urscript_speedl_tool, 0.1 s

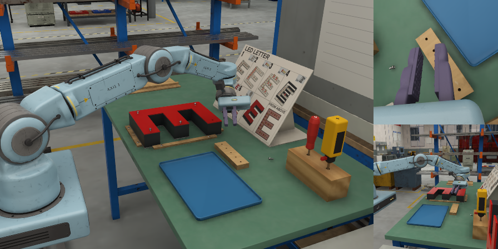R 137 495 1078, 1 58 -82, -100 9 4, 16. Base. Camera 622, 0 42 91, 100 -1 0

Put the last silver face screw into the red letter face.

speedl(in_tool([0.017, -0.063, 0.041, -1.08, -0.78, 1.03]), a=5)
rq_move(199)
set_base([0.000, 0.000, 0.00])
